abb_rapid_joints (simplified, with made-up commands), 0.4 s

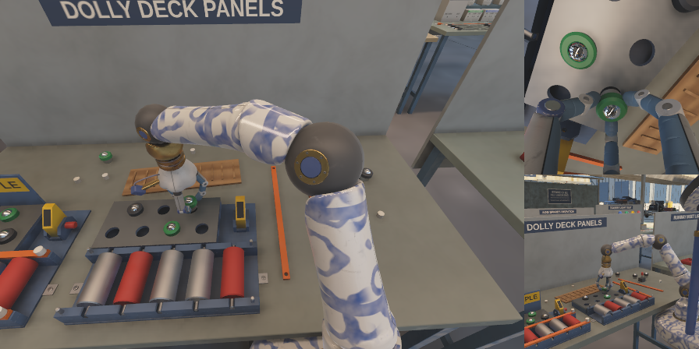R joints -9 33 49 83 -30 74 58, 453 324 920, 8 -2 -100, 100 5 8, 34, tips 0 -24 146, 21 12 146, -22 13 146. Torso joints 388. Base. Camera 23 147 1417, 73 -3 -69, -5 -100 0
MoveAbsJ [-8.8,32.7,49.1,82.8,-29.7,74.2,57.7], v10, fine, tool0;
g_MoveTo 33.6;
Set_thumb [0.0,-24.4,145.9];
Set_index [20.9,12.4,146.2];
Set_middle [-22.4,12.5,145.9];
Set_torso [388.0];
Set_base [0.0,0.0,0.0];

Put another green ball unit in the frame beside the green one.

MoveAbsJ [-8.7,33.4,49.0,84.1,-30.3,72.9,58.2], v40, fine, tool0;
g_MoveTo 18.8;
Set_thumb [0.0,-7.7,139.0];
Set_index [0.3,0.4,135.3];
Set_middle [-1.6,0.6,135.0];
Set_base [0.0,-0.1,0.0];
